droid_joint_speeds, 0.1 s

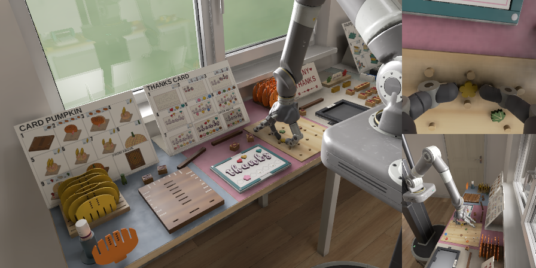R joints 11 47 3 116 -11 17 -14, 527 -66 11, 4 0 -100, 99 11 4, 28, tips 0 -27 157, 30 123 159, 0 24 160, -30 125 157. Torso joints 781. Base. Camera -277 681 701, 78 -37 -51, -48 -87 -10

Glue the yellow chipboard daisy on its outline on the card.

[-0.01, 0.00, 0.00, 0.00, 0.00, 0.00, 0.01, 0.83, 0.000, 0.025, 0.005, 0.000, 0.000, 0.000, 0.000, -0.026, 0.000, 0.000, 0.000, 0.000, 0.000, 0.000, 0.000, 0.00]
